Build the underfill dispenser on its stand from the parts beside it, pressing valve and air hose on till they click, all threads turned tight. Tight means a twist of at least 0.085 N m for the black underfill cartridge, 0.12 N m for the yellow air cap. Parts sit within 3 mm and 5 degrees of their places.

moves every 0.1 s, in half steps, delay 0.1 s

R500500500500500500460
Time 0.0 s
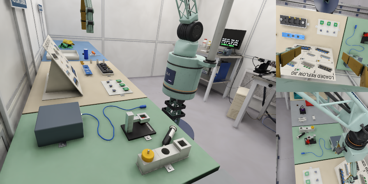C525 R432517465500600500543500410176e519366510

R506504494500502500460
R515510483500504500460
R536522460499510498500
R561534435498518497460
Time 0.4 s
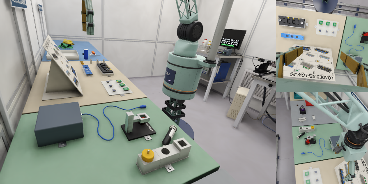C525 R435519461501600500540500408151e520367508

R578544417497524495460
R582548413496528493460
R582550413495534492460
R584550412494538490460
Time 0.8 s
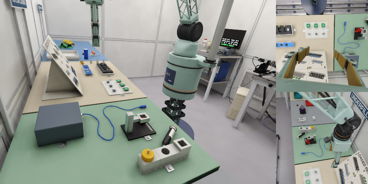C525 R451528444504600498521497402103e522368498

R584552411494540490460
R582552413494540490460
R582554413493542488468
R582554413494544487500
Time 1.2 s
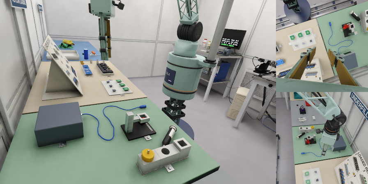C525 R469539426508599494491495401045e524372486

R580556414494544487500
R580558414494542487500
R580562416495540484500
R577564416496538486500
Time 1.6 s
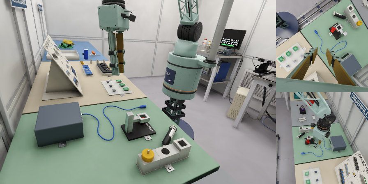C525 R485551408514599490461496408042e526379473

R576570419496534486500
R575572420495532489500
R561572433496526490500
R548568448497520492500
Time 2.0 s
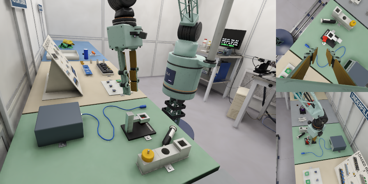C525 R500566392518597487442500419042e527388459

R531552466496512493500
R514534481495508496500
R505516492
hold
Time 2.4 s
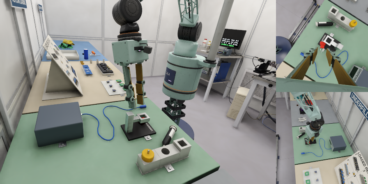C525 R504574387520597484436500423042e526393453

hold
hold
R500508500
R502520499500502500500
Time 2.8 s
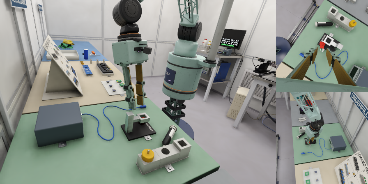C525 R504575387520597484436500423042e526394453

R505538497500504500500
R508548495500506500500
R508554495
R508550495
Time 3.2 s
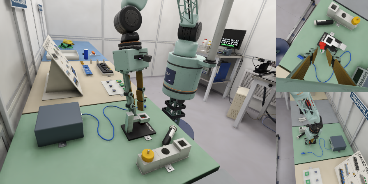C525 R506584386520597483434500425042e524399448

R507538496
R505522497
hold
R500502500
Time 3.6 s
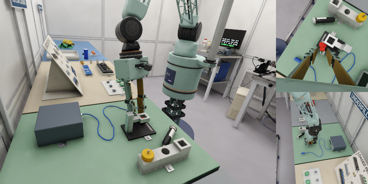C525 R507589386519597483434500425042e522403445

hold
R500500500500502500460
R500500500500502500460
R500500500500500500460
hold
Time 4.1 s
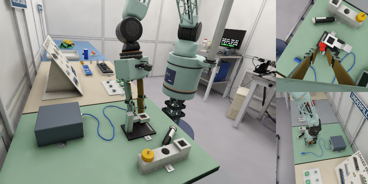C525 R507589386519597483433500425037e523403445

R500500500500500500469
hold
hold
hold
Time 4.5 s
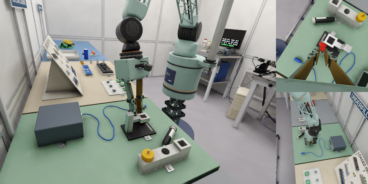C525 R507589386519597483433500425021e523403445

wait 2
R504496507
R510492512
R529490524
R551494532
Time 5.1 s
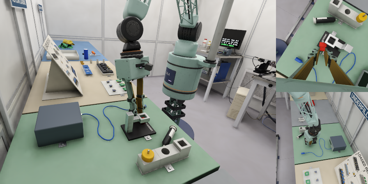C525 R508588388519597483433500425021e524401447

R567496535
R573500532
R565508525
R548514517
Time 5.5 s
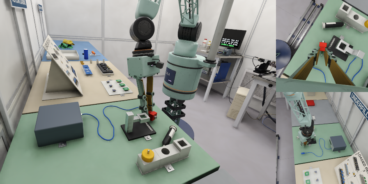C525 R522588394518597482433498426021e531396446

R527514509
R511512502
hold
hold
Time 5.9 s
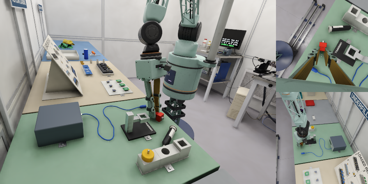C525 R527591396519597483434500425021e532398444

hold
hold
R500502500500500500527
hold
